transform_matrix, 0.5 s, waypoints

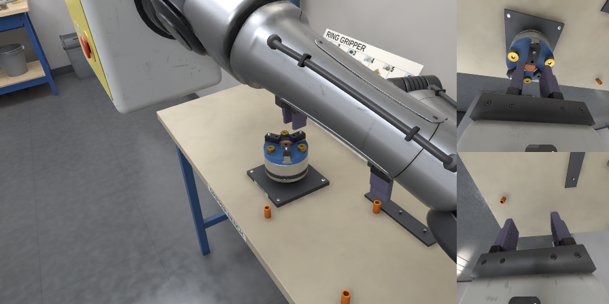R 321 -321 228, 1 0 -100, 100 5 1, 60. L 351 26 188, 0 -1 -100, -1 -100 1, 30. Base. Camera -140 -662 698, 32 75 -58, 88 -46 -11
right matrix: -0.047 0.999 0.007 0.321 0.999 0.047 0.001 -0.321 0.001 0.007 -1.000 0.228; gripper: 0.060
left matrix: 1.000 -0.014 -0.003 0.351 -0.014 -1.000 -0.011 0.026 -0.003 0.011 -1.000 0.188; gripper: 0.030
base: 0.000 0.000 0.000

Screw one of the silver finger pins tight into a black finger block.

right matrix: -0.047 0.999 0.007 0.321 0.999 0.047 0.001 -0.321 0.001 0.007 -1.000 0.229
left matrix: 1.000 -0.013 -0.007 0.351 -0.013 -1.000 -0.010 0.026 -0.007 0.010 -1.000 0.196
